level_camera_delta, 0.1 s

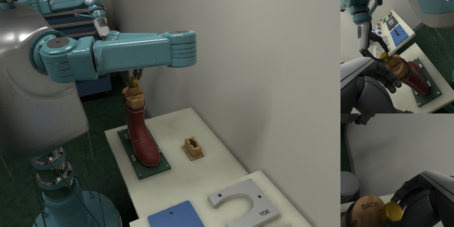R -146 579 963, -1 100 1, 46 0 89, 31, tips 14 23 124, 22 70 126, 4 68 125. L -287 543 1145, 1 100 0, -56 0 83, 48, tips 15 -16 125, 21 -79 125, 4 -78 125. Base. Camera 924, 1 62 79, 100 -1 0

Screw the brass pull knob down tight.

R499501500499467499502t500499500i500501500m500503500 L500499499500500500501t500500500i500499500m500500500 B500500500
